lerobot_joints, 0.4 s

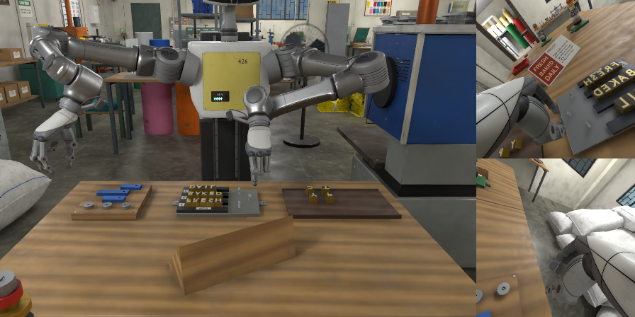R joints 56 99 -60 111 -118 75 -93, 525 -519 133, 0 1 -100, 61 -79 0, 29, tips 15 28 134, 25 73 135, 7 73 135, -11 44 72. L joints 84 41 -97 131 36 -82 113, 538 7 72, 2 -1 -100, -100 10 -2, 13, tips 15 -30 134, 16 -72 136, 7 -47 77, -11 -43 70. Torso joints 654. Base. Camera 1478 -184 478, -93 14 -34, 15 99 0
{"right_j1.pos": 56.0, "right_j2.pos": 98.7, "right_j3.pos": -60.0, "right_j4.pos": 110.9, "right_j5.pos": -117.9, "right_j6.pos": 75.5, "right_j7.pos": -92.6, "right_grip.pos": 28, "right_thumb_x.pos": 14.9, "right_thumb_y.pos": 28.0, "right_thumb_z.pos": 133.9, "right_index_x.pos": 25.3, "right_index_y.pos": 73.4, "right_index_z.pos": 135.5, "right_middle_x.pos": 6.6, "right_middle_y.pos": 72.9, "right_middle_z.pos": 134.9, "right_ring_x.pos": -11.0, "right_ring_y.pos": 43.5, "right_ring_z.pos": 71.5, "left_j1.pos": 84.0, "left_j2.pos": 41.2, "left_j3.pos": -97.2, "left_j4.pos": 131.3, "left_j5.pos": 36.2, "left_j6.pos": -82.1, "left_j7.pos": 113.2, "left_grip.pos": 13, "left_thumb_x.pos": 15.1, "left_thumb_y.pos": -29.6, "left_thumb_z.pos": 133.9, "left_index_x.pos": 16.4, "left_index_y.pos": -71.7, "left_index_z.pos": 135.6, "left_middle_x.pos": 7.2, "left_middle_y.pos": -46.6, "left_middle_z.pos": 77.4, "left_ring_x.pos": -10.5, "left_ring_y.pos": -43.4, "left_ring_z.pos": 70.2, "t1.pos": 653.9, "forward.pos": 0.0, "left.pos": 0.0, "turn_left.pos": 0.0}

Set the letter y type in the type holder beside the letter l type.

{"right_j1.pos": 55.9, "right_j2.pos": 98.8, "right_j3.pos": -60.0, "right_j4.pos": 110.8, "right_j5.pos": -118.0, "right_j6.pos": 75.3, "right_j7.pos": -92.7, "right_grip.pos": 28, "right_thumb_x.pos": 14.3, "right_thumb_y.pos": 27.6, "right_thumb_z.pos": 133.9, "right_index_x.pos": 25.5, "right_index_y.pos": 73.0, "right_index_z.pos": 135.5, "right_middle_x.pos": 6.9, "right_middle_y.pos": 72.7, "right_middle_z.pos": 135.2, "right_ring_x.pos": -11.0, "right_ring_y.pos": 43.8, "right_ring_z.pos": 71.5, "left_j1.pos": 79.9, "left_j2.pos": 60.0, "left_j3.pos": -99.8, "left_j4.pos": 131.4, "left_j5.pos": 31.4, "left_j6.pos": -67.9, "left_j7.pos": 102.1, "left_grip.pos": 13, "left_thumb_x.pos": 15.3, "left_thumb_y.pos": -29.7, "left_thumb_z.pos": 134.0, "left_index_x.pos": 16.3, "left_index_y.pos": -70.6, "left_index_z.pos": 135.6, "left_middle_x.pos": 6.2, "left_middle_y.pos": -46.6, "left_middle_z.pos": 79.9, "left_ring_x.pos": -10.6, "left_ring_y.pos": -43.5, "left_ring_z.pos": 70.3, "t1.pos": 653.6, "forward.pos": -0.1, "left.pos": 0.0, "turn_left.pos": 0.0}
